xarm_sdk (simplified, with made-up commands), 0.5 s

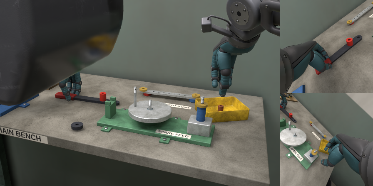R 455 -240 142, 0 0 -100, 95 30 0, 37, tips 15 21 125, 21 73 125, 4 74 125, -12 73 121. L 542 230 16, 1 -8 -100, -99 12 -2, 20, tips 18 -28 125, 22 -64 126, 4 -61 125, -12 -58 121. Base. Camera -218 -278 383, 87 31 -38, 34 -94 1
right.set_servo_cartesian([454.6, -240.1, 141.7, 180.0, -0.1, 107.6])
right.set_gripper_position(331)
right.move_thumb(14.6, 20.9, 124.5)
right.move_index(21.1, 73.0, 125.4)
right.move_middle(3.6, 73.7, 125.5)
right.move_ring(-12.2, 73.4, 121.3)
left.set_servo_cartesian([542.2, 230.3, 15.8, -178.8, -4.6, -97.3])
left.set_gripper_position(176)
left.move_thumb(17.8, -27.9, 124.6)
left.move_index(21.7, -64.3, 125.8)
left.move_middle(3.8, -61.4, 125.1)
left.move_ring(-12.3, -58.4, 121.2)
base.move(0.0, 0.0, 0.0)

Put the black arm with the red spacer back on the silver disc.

right.set_servo_cartesian([454.2, -240.8, 141.5, 180.0, -0.1, 107.6])
right.set_gripper_position(333)
right.move_thumb(14.7, 20.7, 124.5)
right.move_index(21.1, 73.1, 125.3)
right.move_middle(3.6, 73.7, 125.4)
left.set_servo_cartesian([542.4, 230.4, 38.2, -178.8, -7.0, -97.3])
left.set_gripper_position(48)
left.move_thumb(21.4, -77.9, 95.6)
left.move_index(19.5, -32.6, 111.0)
left.move_middle(4.6, -45.9, 118.0)
left.move_ring(-11.8, -51.2, 119.0)
base.move(0.0, 0.1, 0.0)
